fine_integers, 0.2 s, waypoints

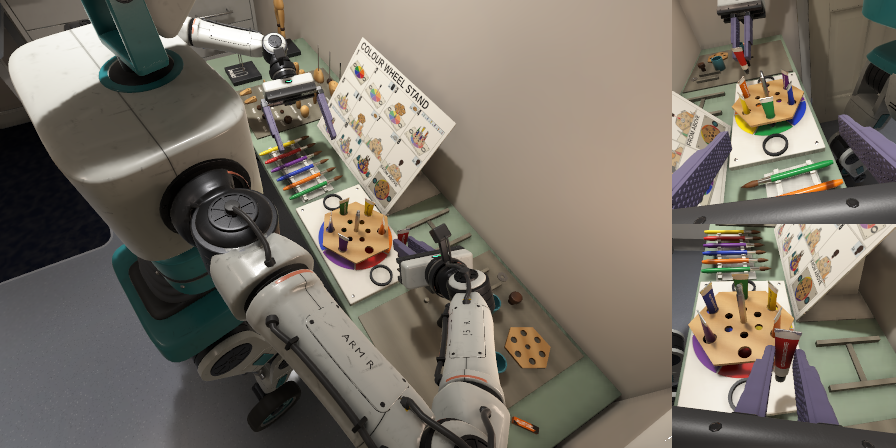R 382 -261 120, 32 70 -64, 90 -43 -2, 22. L 384 97 165, -25 -85 -47, -96 29 0, 128. Base. Camera -13 -482 787, 38 44 -82, 77 -63 2
38194,-26117,11952,-21069,-13175,-9777,2202,38406,9662,16532,12869,-17300,7782,12800,0,0,0

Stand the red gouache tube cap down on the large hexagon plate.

35869,-22577,11363,-18343,-13669,-10576,1229,38420,9692,16515,12869,-17299,7781,12800,-1,1,3
